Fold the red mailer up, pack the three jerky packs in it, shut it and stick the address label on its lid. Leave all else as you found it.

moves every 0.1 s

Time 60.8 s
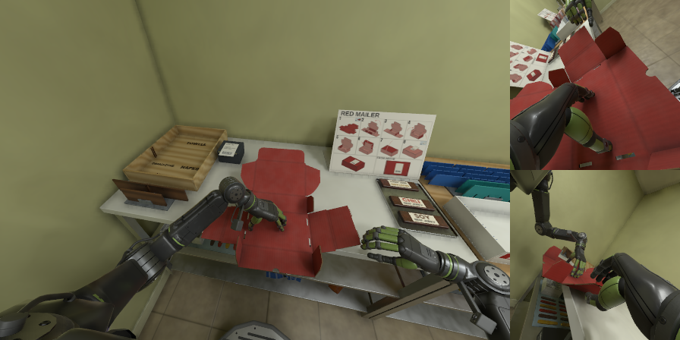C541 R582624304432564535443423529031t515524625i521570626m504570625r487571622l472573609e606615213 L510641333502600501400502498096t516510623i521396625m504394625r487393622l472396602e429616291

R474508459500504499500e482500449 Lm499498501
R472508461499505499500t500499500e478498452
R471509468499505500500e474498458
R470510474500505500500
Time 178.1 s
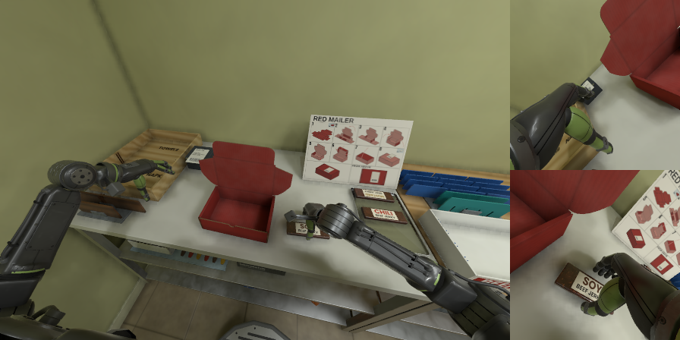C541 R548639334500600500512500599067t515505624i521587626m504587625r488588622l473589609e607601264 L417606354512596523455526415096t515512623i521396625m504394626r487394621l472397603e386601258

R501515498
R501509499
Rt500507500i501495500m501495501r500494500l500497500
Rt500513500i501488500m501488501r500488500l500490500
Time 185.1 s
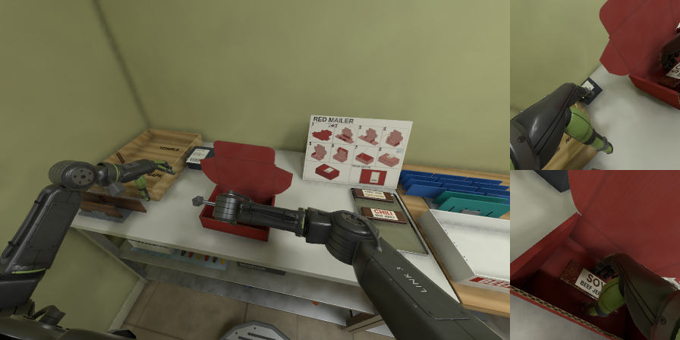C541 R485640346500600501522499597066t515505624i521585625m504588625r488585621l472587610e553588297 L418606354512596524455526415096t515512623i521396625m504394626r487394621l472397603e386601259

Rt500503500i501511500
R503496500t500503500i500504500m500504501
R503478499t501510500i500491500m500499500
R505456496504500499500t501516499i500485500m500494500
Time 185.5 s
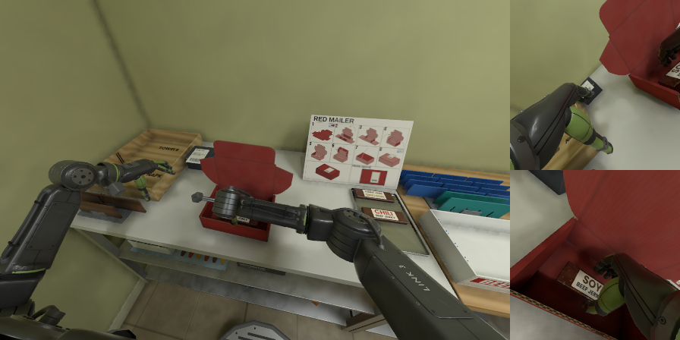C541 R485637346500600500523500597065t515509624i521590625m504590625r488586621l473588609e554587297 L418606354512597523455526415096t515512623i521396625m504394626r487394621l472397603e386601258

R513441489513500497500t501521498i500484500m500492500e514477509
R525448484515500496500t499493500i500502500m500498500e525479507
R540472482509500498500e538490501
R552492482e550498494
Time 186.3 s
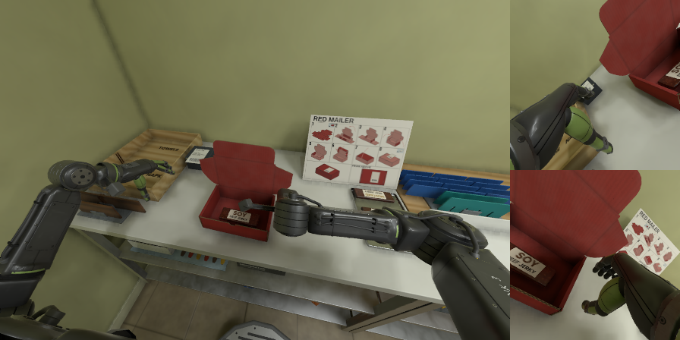C541 R526617332503599515521485596062t514508624i521585625m504585625r488586621l473588609e592580291 L418606354512596523455526415096t515512623i521396625m504394626r487394621l472397603e386601258

R568499483498500500500e563488460
R567500488498500500500e558487454
R566501496497499500500e551486450
R566503502497499501500e543485448
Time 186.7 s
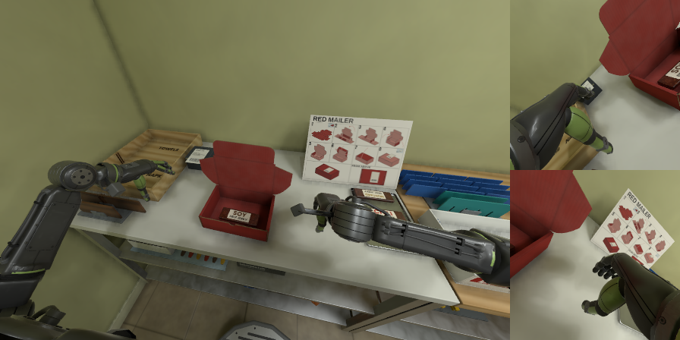C541 R554618330503599512520488597062t514508624i521585625m504585625r488586621l473588609e617574272 L417606354512596523455526415096t515512623i521396625m504394626r487394621l472397603e385602258

R567503505498499501500e536485447
R567503506498499501500t501497500i500502500m500503500r500503500l500502499e528484451
R567504507497499501500e521485456
R567504509497499501500i500502500m500502500e514488464
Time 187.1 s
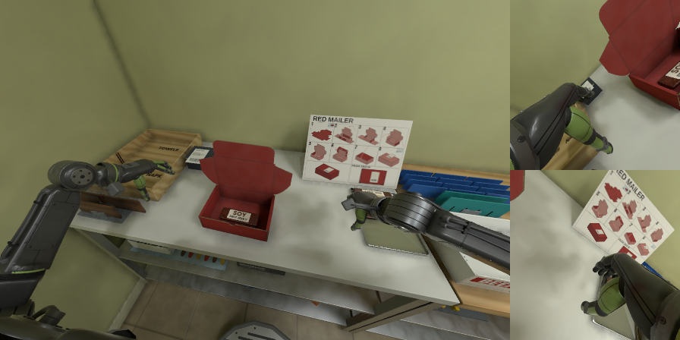C541 R584620333501600507519493598066t515506624i521587625m504588625r488588621l473590609e630568250 L417606354512596523455526415096t515512623i521396625m504394626r487394621l472397603e385602258

R568504511498500500500e510487472
R568505512498500500500l500499501e506490481
R568505512497499501500
R569505513497499501500l500500501
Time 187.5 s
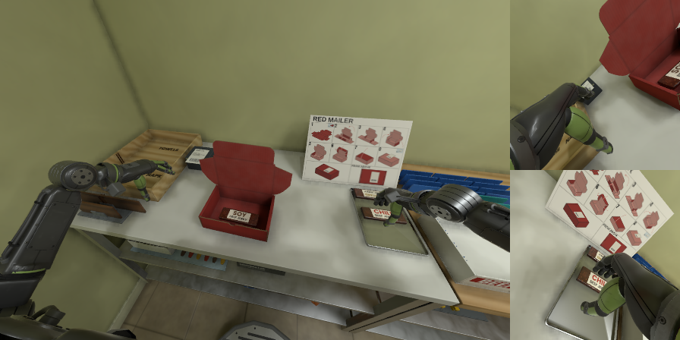C541 R614623338500600502518498598067t515506624i521588625m504588625r488588621l473589609e633564241 L417606354512596523455526415096t515512623i521396625m504394626r487394621l472397603e385601258

R569505516498499500500
R555504513499499500500
R528502506
hold
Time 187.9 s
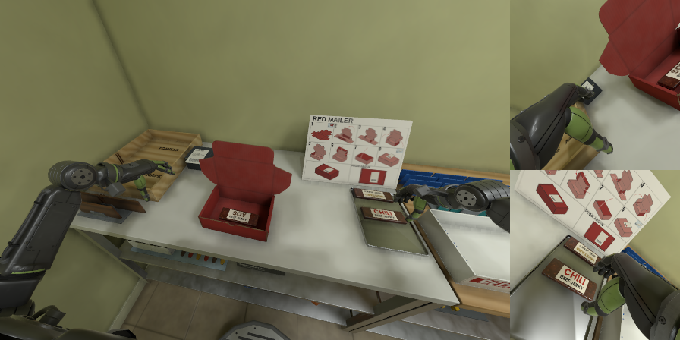C541 R632625343499600500517500599067t515506624i521588625m504588625r488588621l473588609e632564243 L417606354512597523455526415096t515512623i521396625m504394626r487394621l472397603e385602258

R498499499500500499500
hold
R499499499
hold
hold
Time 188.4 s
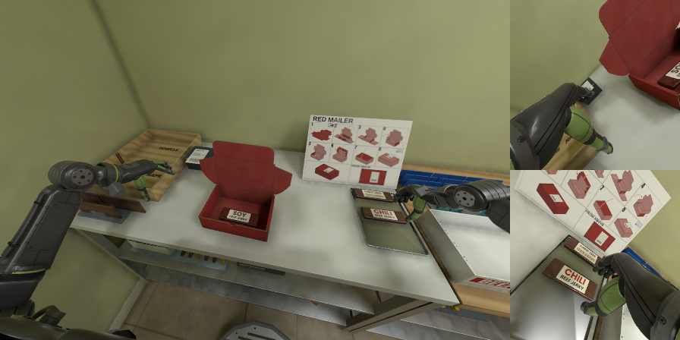C541 R632625343500600500517500599067t515506624i521588625m504588625r488588621l473588609e632564244 L417606354512596523455526415096t515512623i521396625m504394626r487394621l472397603e385602258

hold
R499499499
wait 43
R498500500
R491509505
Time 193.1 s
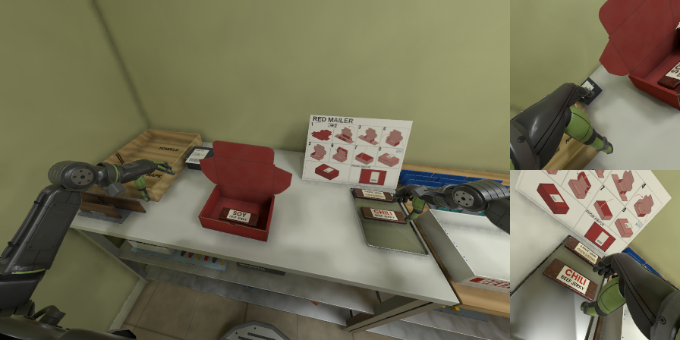C541 R632625343500600500517500599067t515506624i521588625m504588625r488588621l473588609e632564244 L417606354512596523455526415096t515512623i521396625m504394626r487394621l472397603e385602258

R483519511
R481523513
R484522511
R491520505
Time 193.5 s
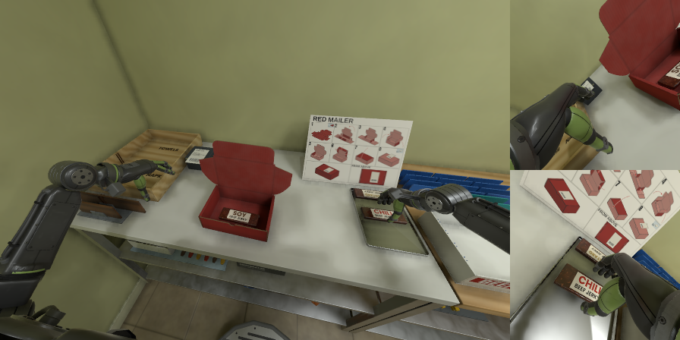C541 R625634348500600500517500599067t515506624i521588625m504588625r488588621l473588609e630569250 L417606354512597523455526415096t515512623i521396625m504394626r487394621l472397603e385602258

R497517500
R500516498
R501514499
R500509499e499499504
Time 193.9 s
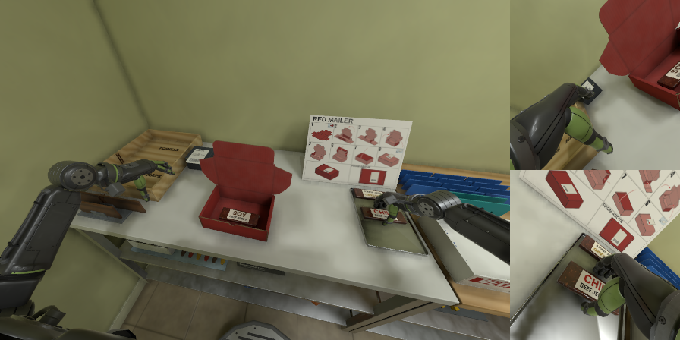C541 R624640349500600501517499599067t515505624i521587625m504587625r488588621l473588609e629571252 L417606354512596524455526415096t515512623i521396625m504394626r487394621l472397603e385602258

Rt500508500i500494500m500494501r500494500l500497500e499500504
Rt500514500i500487500m500488501r500488500l500490500
Rr500488500
Rt500513500i500488500m500488500r500488500
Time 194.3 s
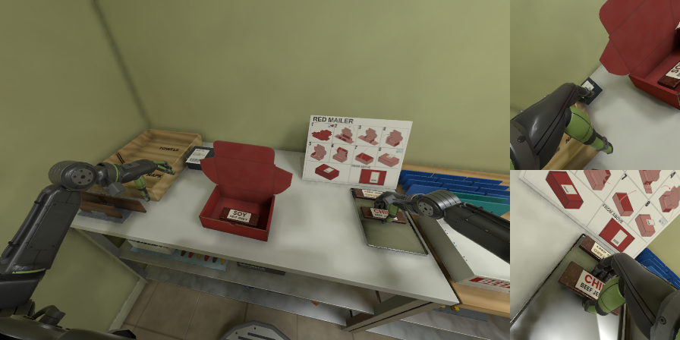C541 R624640350500600501517499599052t515511624i521577625m504579625r488578622l473579610e629571252 L417606354512596524455526415096t515512623i521396625m504394626r487394621l472397603e386602259

Rt500512500i500495500r500495500l499493499
Rt501500500i500499500m500501500r499500500l499496500
Rt501509499i500496499m500499499r500499500l500496500
Rt501517498i500492498m500497499r500498499
R501507496t502523497i500489498m500495499r501497499
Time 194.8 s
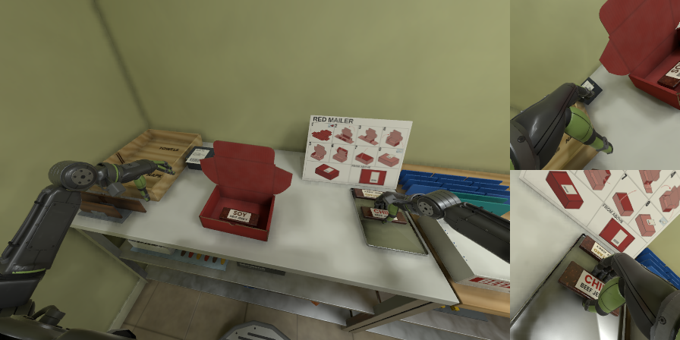C541 R624640350500600501517499599048t515512624i521575625m504576625r487575622l473573609e629571252 L417606354512596523455526415096t515512623i521396625m504394626r487394621l472397603e386602259

R501502497
R501496497t502523496i500488498m500493499l500498500
R501486498t501523496i499487498
R500475499
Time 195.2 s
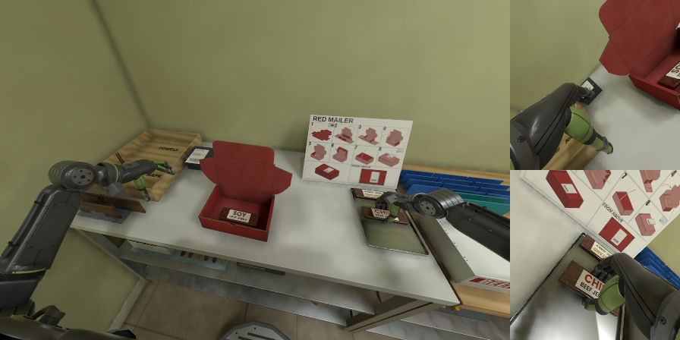C541 R624639348500600500517500599047t516514624i521575625m504575625r488575621l473572609e629570251 L417606354512597523455526415096t515512623i521396625m504394626r487394621l472397603e385601258

R499469499
R499470499
R499481499
R500493499
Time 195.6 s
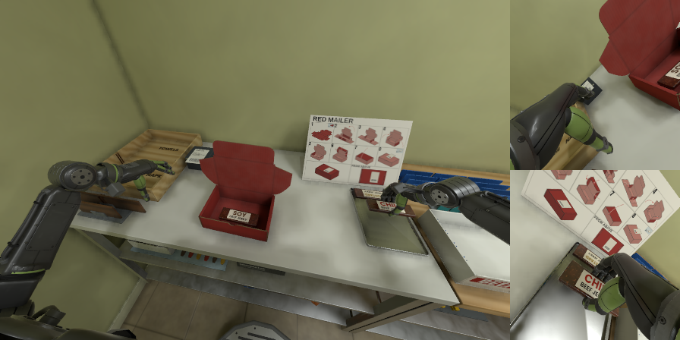C541 R624627349500600500517500599046t516514624i520575625m503575625r488575621l473571609e630566250 L417606354512596523455526415096t515512623i521396625m504394626r487394621l472397603e385602258

hold
Rt499522496i500487498
hold
hold
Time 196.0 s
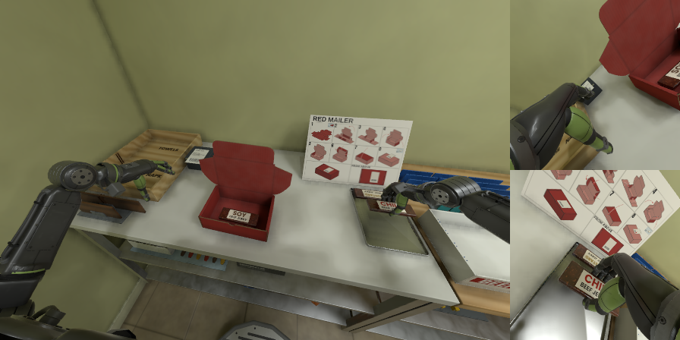C541 R624628348500600500517500599047t515514624i521575625m503575625r488575621l473571609e630566249 L417606354512596523455526415096t515512623i521396625m504394626r487394621l472397603e385601258

hold
hold
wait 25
R481487495
R462476490501500499500
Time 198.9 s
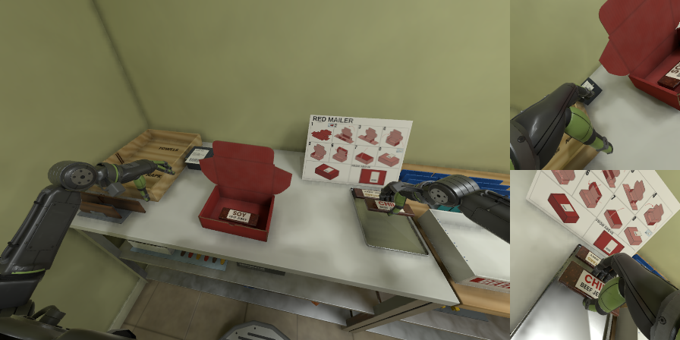C541 R618624347500600500517500599047t515514624i521575625m503575625r488575621l473571609e630566249 L417606354512597523455526415096t515512623i521396625m504394626r487394621l472397603e385601258

R453473488503501499500
R450479488e501494500
R444488486502501500500e498498507
R438496483502501499500t499522496m501493498r500497500e496503512
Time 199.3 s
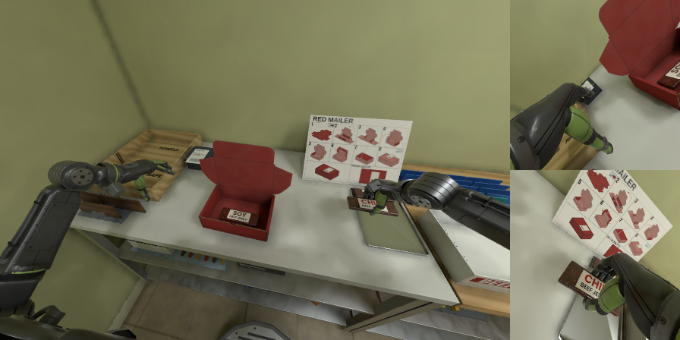C541 R596617342501600505519495598047t515514624i521575625m503575625r488575621l473571609e631564249 L417606354512596523455526415096t515512623i521396625m504394626r487394621l472397603e385602258

R433499481503501499500
R431499481503501499500
R429499481503501500500
R429500482503501500500e473515544
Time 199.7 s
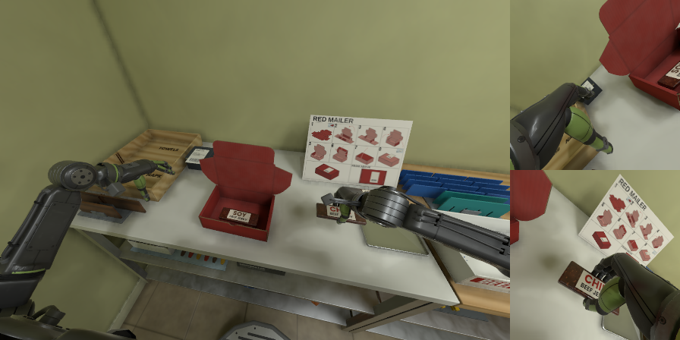C541 R565617334502599510520490597047t514514624i521575625m504575625r488576622l473571609e626569260 L417606354512596523455526415096t515512623i521396625m504394626r487394621l472397603e385601258

R430500485503501499500e465515550
R430499489503501499500e455516553
R432499498e447515551
R434499508501500500500e440510547
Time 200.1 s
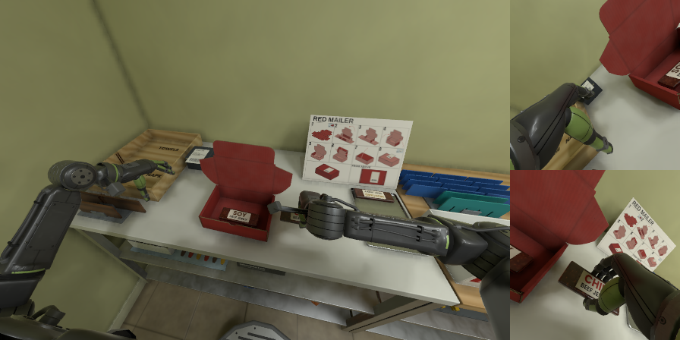C541 R538617331503599514521486597047t514514624i521575625m504575625r488576622l473571609e607576282 L417606354512597523455526415096t515512623i521396625m504394626r487394621l472397603e385601258

R434500514501500500500e437507541
R434500516501500500500e434506534
R435499517502500500500e433505526
R437498517502500500500e435501519
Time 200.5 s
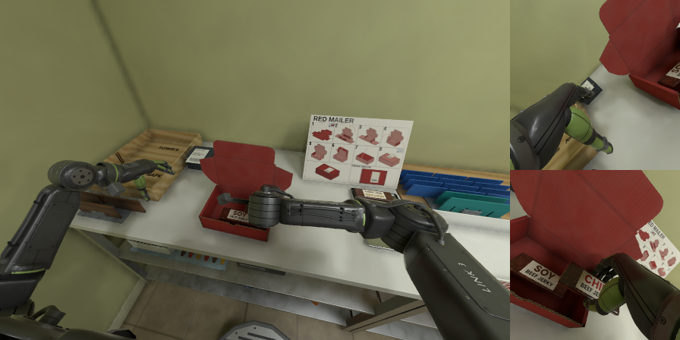C541 R506617339504599515522484596047t514514624i521575625m504575625r488576622l473571609e579578297 L417606354512597523455526415096t515512623i521396625m504394626r487394621l472397603e386601258

R442499516502500500500e439498513
R448503515500500501500t501522496e445499507
R462520513492500503500e459508500
R476536510484500505500e472514496
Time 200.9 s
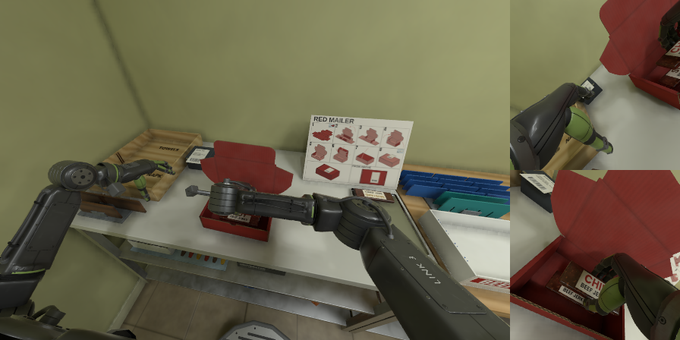C541 R487621345503599511523489597047t514513624i521575625m504575625r488576622l473571609e556579300 L418606354512596523455526415096t515512623i521396625m504394626r487394621l472397603e386601258

R490537505488500504500e485514495
R498529501
R502523499
R502519499
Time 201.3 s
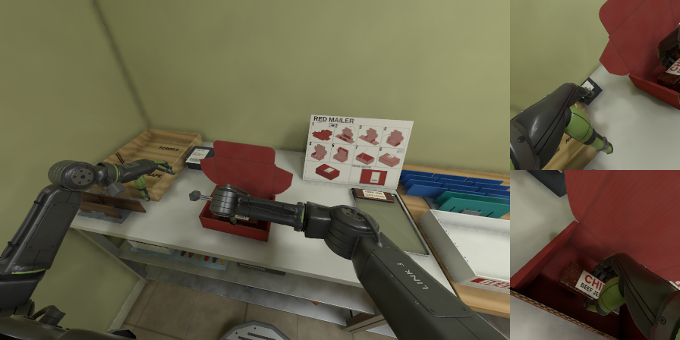C541 R484637346500600500523500597047t514513624i521575625m504575625r488575622l473571609e552585298 L418606354512596523455526415096t515512623i521396625m504394626r487394621l472397603e386601258

R502510499
Rt502523496
R501505499
hold
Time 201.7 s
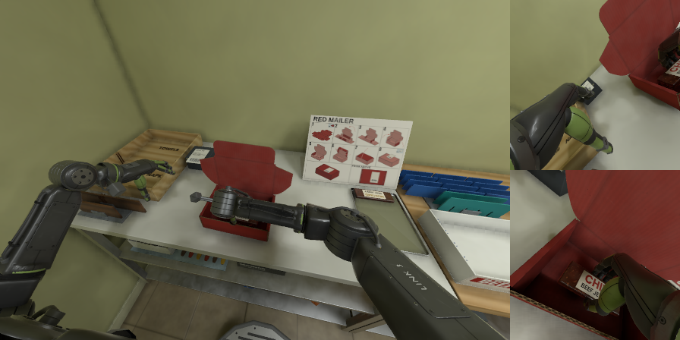C541 R483637346500600501523500597047t514513624i521574625m504575625r488575622l473571609e552586298 L418606354512596523455526415096t515512623i521396625m504394626r487394621l472397603e386601258

hold
Rt502521497i500490498m500495499
Rt501510499i500495499m500498499r500499500
Rt500499500i500501500m500501500r500501500
Rt500497500i500503500m500503500r500503500l500503500
Rt500496500i500505500m500505501r500505500l500505500
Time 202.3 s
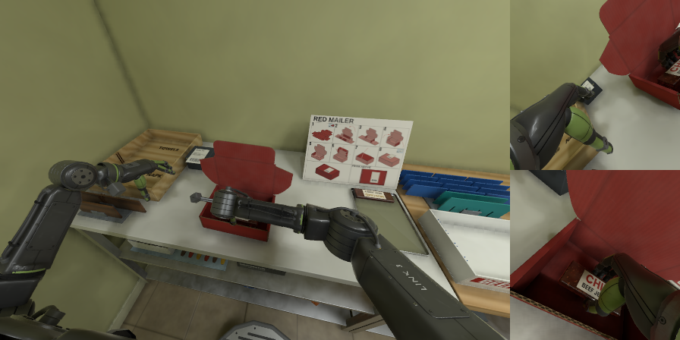C541 R484638346500600500523500597050t514511624i521576625m504576624r488576622l473572610e552586297 L418606354512596523455526415096t515512623i521396625m504394626r487394621l472397603e386601258

Rt501494500i500510500m500510501r500510500l498516500
Rt501496500i500510500m500509500l499515500
Rt501500500i500506500m500505500l501510499
Ri500501500m500501500l501502499
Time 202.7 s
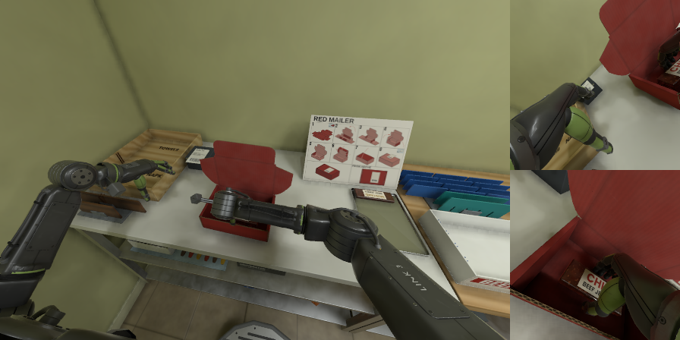C541 R484639346500600500523500597065t515507624i521587625m504586625r488586622l472588609e552586297 L418606354512596523455526415096t515512623i521396625m504394626r487394621l472397603e386601258

R501485499i500498500
R501466499m500499500
R508453496507500498500e508479508
R517451491515500496500e517478508
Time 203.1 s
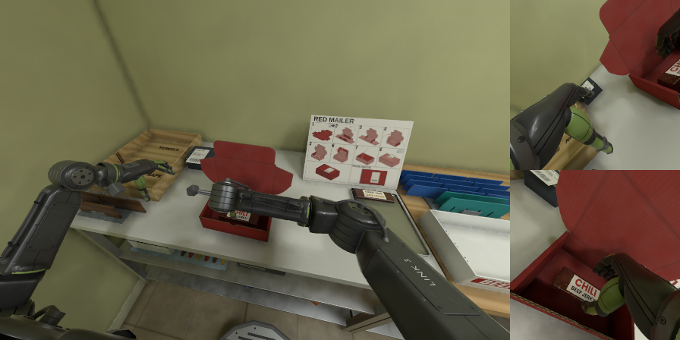C541 R486624345502600508523492597062t515508624i521585625m504585625r488586622l472588609e554581299 L418606354512596523455526415096t515512623i521396625m504394626r487394621l472397603e386602258

R531465487514500496500e530486504
R545485484e543497498
R557497483500500500500e555500492
R563500482
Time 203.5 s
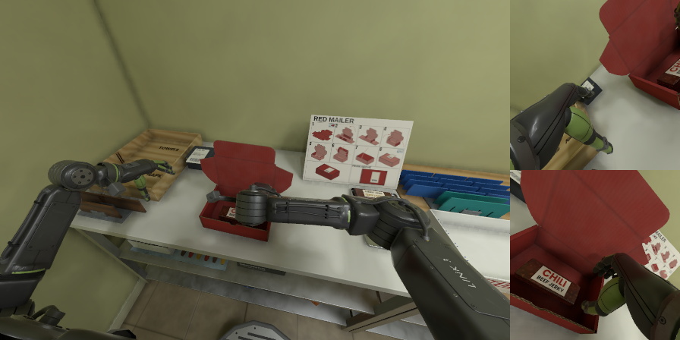C541 R506617339503599517522483596062t515508624i521585625m504585625r488586622l472588609e572578299 L418606354512596523455526415096t515512623i521396625m504394626r487394621l472397603e386601258

R567499480498500500500
R568499480498500500500e565496472
R568500482498500500500e564492465
R567500484498500500500e561491458
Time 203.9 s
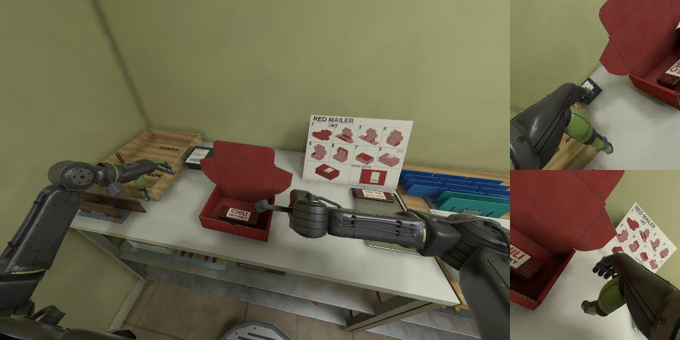C541 R535617332503599515522485596062t515508624i521585625m504585625r488586622l472588609e600577287 L417606354512596523455526415096t515512623i521396625m504394626r487394621l472397603e386602258

R565501492497500500500e554490455
R563502503497500500500e546488455
R561502512498500501500e536486458
R561502516498500501500
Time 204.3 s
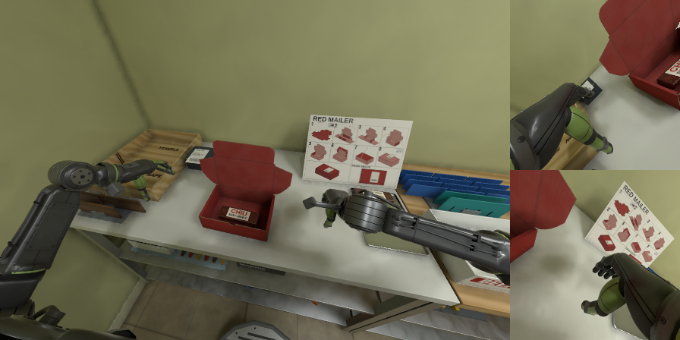C541 R562618334502599511522489597062t515508624i521585625m504585625r488586622l472588609e621571268 L417606354512596523455526415096t515512623i521396625m504394626r487394621l472397603e385602258

R561503518498499501500
R561503520498499501500t500499500i500502500m500502500r500502500l500501500
R561503521498500501500t500498500i500503500l501500501
R561503523498500500500m500502500r500502500
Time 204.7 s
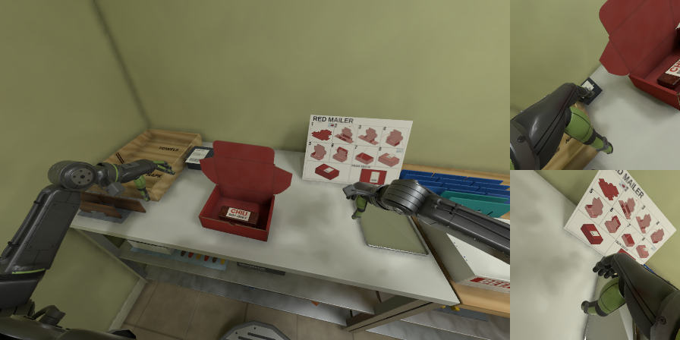C541 R589620344501600507521493598065t515507624i521587625m504587625r488588622l473589609e628567255 L417606354512596523455526415096t515512623i521396625m504394626r487394621l472397603e385601258

R561504526498500500500i500501500l500501500e503494495
R560504528498500501500e499494505
R560504530e496497511
R560504532499500500500
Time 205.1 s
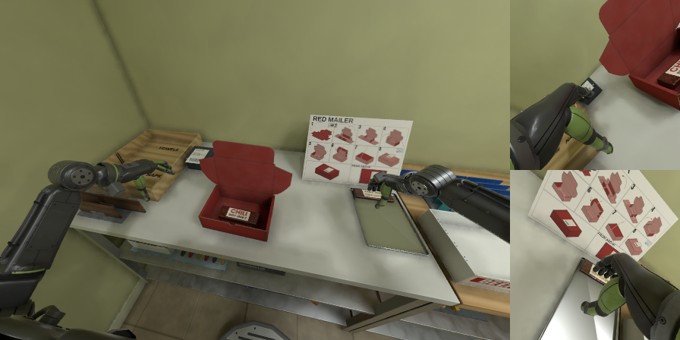C541 R615622357500600503521497598066t515506624i521588625m504587625r488588622l472590609e628565256 L417606354512596523455526415096t515512623i521396625m504394626r487394621l472397603e385601258

R553504530498499500500
R544503527498499500500
R539502524
R526501516
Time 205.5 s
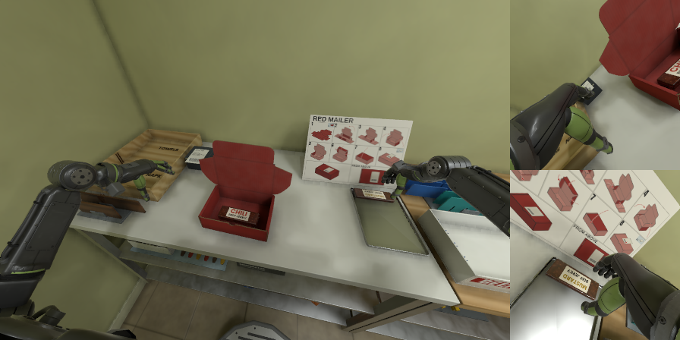C541 R635624368499600500520500598066t515506624i521588625m504587625r488588622l472590609e621567268 L417606354512597523455526415096t515512623i521396625m504394626r487394621l472397603e385601258

R509501506500500499500
hold
hold
hold
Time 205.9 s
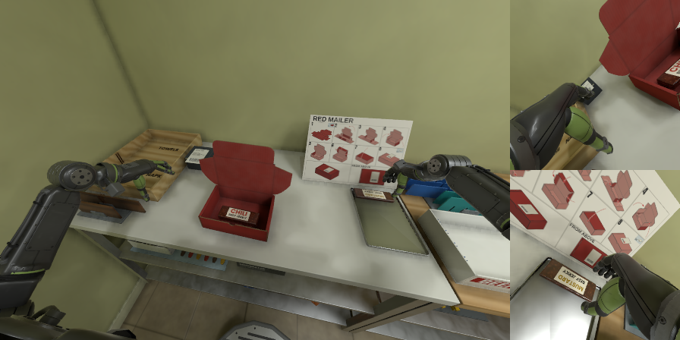C541 R636624369500600500520500598066t515506624i521588625m504587625r488588622l472590609e619567270 L417606354512596523455526415096t515512623i521396625m504394626r487394621l472397603e385601258

hold
hold
hold
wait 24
R490507502t500502500i500497500m500498500r500498500l500498500
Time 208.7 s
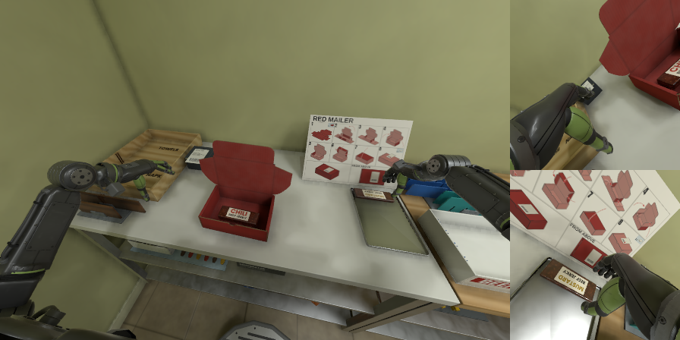C541 R636624369500600500520500598066t515506624i521588625m504587625r488588622l472590609e619567270 L417606354512596523455526415096t515512623i521396625m504394626r487394621l472397603e385601258

R481516505500499500500t500506500m500499500
R479520506t500502500i500499500r500498500
R484520505500499500500i500499500m500499500
R490520502
